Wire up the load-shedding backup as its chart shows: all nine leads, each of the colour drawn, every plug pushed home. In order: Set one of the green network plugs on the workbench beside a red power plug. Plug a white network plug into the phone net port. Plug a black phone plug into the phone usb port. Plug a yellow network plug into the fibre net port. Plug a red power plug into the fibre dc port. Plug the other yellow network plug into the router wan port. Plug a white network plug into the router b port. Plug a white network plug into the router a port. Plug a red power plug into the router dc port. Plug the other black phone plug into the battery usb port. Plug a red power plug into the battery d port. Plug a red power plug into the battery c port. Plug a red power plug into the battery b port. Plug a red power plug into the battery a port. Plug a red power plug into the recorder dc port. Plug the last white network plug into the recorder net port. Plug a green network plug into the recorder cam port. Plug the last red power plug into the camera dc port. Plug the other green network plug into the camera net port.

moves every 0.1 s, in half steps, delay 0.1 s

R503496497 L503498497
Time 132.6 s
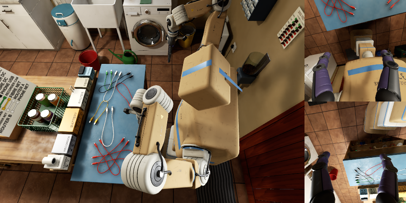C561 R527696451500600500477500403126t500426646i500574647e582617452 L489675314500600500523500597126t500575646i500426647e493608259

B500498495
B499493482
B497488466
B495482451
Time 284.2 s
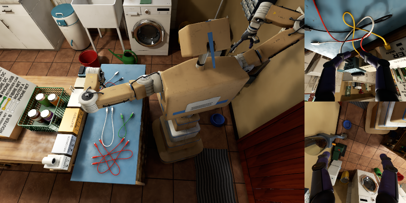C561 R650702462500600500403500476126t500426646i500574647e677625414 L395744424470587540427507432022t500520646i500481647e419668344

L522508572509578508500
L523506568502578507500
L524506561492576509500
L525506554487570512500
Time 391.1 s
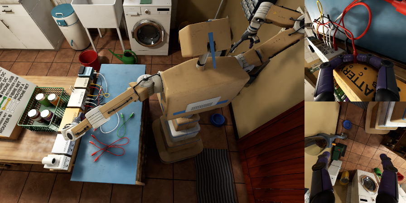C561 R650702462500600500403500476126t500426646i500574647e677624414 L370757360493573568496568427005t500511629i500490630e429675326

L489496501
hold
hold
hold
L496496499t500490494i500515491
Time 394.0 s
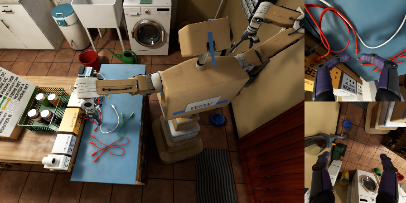C561 R650702462500600500403500476126t500426646i500574647e677624414 L394754349487597478587500450022t500520630i500482631e427641345

L499512492
L497530482t500499501
L494548473500502500500
L491556471t500499500
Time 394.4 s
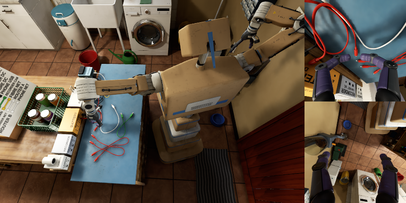C561 R650702462500600500403500476126t500426646i500574647e677624414 L393759347488597478586500450021t500519630i500482631e426643345

L494550479500502500500
L498536487
L500516494
L503502497
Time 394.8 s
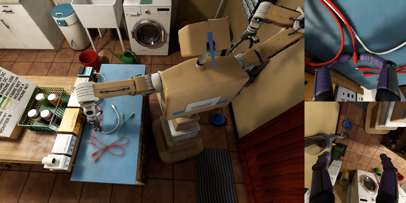C561 R650702462500600500403500476126t500426646i500574647e677624414 L392769344488597478586499449020t500518629i500482630e422651346

Lt500501501
Lt500496501i500504501
hold
hold
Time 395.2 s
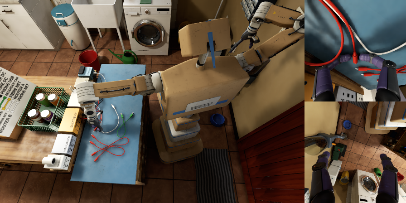C561 R650702462500600500403500476126t500426646i500574647e677624414 L392769343487597478586500449017t500517630i500483630e422651346

Lt500497500i500505500
Lt500497500i500505500
hold
Lt500499499i500503498
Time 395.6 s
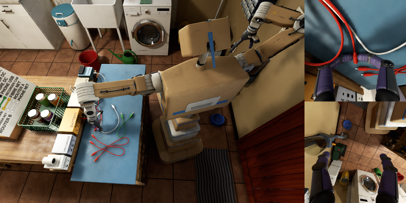C561 R650702462500600500403500476126t500426646i500574647e677624414 L392769343487597478586500449009t500513630i500488630e422651346

Lt500495497i500510495
Lt500490494i500516490
Lt500490494i500517490
Lt500491495i500514492
Lt500495498i500509496
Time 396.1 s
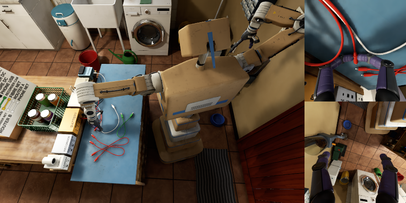C561 R650702462500600500403500476126t500426646i500574647e677624414 L392769343487597478586500449006t500512629i500490629e422651346

Lt500496499i500507497
Lt500495498i500508496
Lt500494497i500511495
L501496498t500491495i500514492
L501480498500502500500t500489493i500518489
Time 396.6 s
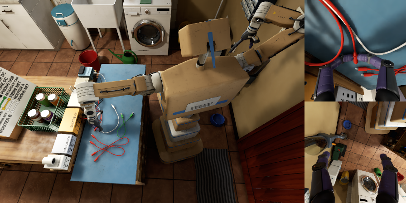C561 R650702462500600500403500476126t500426646i500574647e677624414 L392769343487597478586500449006t500512629i500489630e422651346

L501464498502508501500t500489494
L503458497506528508500t500493496i500512494
L503460497511548512500t500494497i500510495
L504464498517564515500i500511494
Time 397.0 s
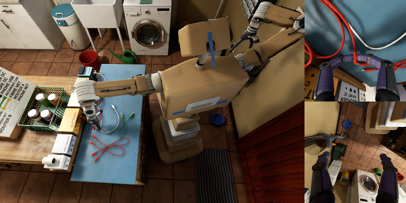C561 R650702462500600500403500476126t500426646i500574647e677624414 L392764343484597481581502441006t500512629i500490630e425646344

L503470500519572514500t500492495i500514492
L497474503527576515500t500490494i500516490
L493480508533574513500t500489493i500517489
L484486515542570510500t500487492i500519487
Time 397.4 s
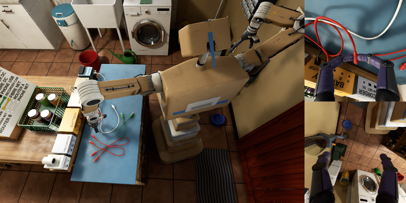C561 R650702462500600500403500476126t500426646i500574647e677624414 L391758345470595507542519411006t500512629i500490630e433638336

L475492523550564507500t500486491i500521486
L460500524555550503500
L449508522552536501500
L451512516538522499500
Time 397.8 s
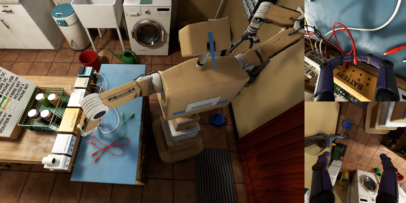C561 R650702462500600500403500476126t500426646i500574647e677624414 L386756350477584550500551414005t500512629i500490630e435651324

L461512508525508498500t500490494i500516490
L478506504514500499500t500494496i500511494
Lt500494497i500510495
hold
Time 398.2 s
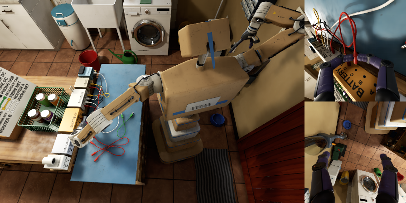C561 R650702462500600500403500476126t500426646i500574647e677624414 L378758352484571569493568427006t500512629i500490630e435670319

hold
hold
L497494500
L494490500498500499500
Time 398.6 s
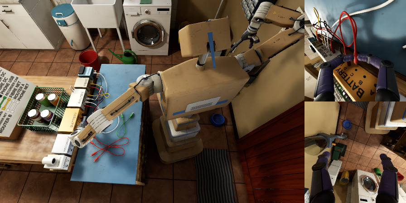C561 R650702462500600500403500476126t500426646i500574647e677624414 L378758352483571568493568427006t500513630i500490630e435671319

L492490501
L490494499e500506497
L490496499e503508497
L492496501e500508497
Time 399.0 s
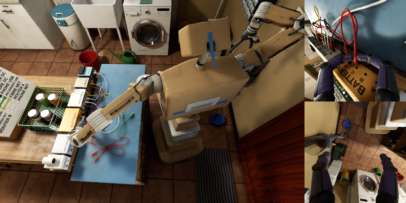C561 R650702462500600500403500476126t500426646i500574647e677624414 L375757352484572568493568427006t500513630i500490630e434671320

L492496501e497506500
L492496501e497506503
L493498502e499506504
L494498500e500506500
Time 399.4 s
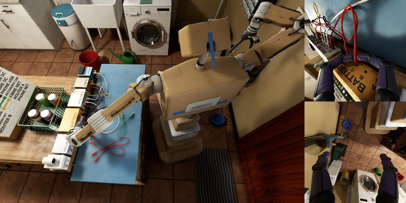C561 R650702462500600500403500476126t500426646i500574647e677624414 L373757353484571568493568427006t500513630i500490630e434672320

L494496500e500504500
L496496502e498504499
L497496500
L496496499
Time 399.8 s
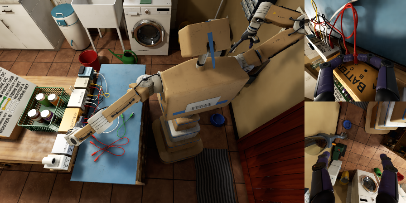C561 R650702462500600500403500476126t500426646i500574647e677624414 L372757353484571568493568427006t500513630i500490630e434674320

L494494500
L494496500t500492495i500511494
L494496500t500490494i500513492
L493498502t500489493i500515491
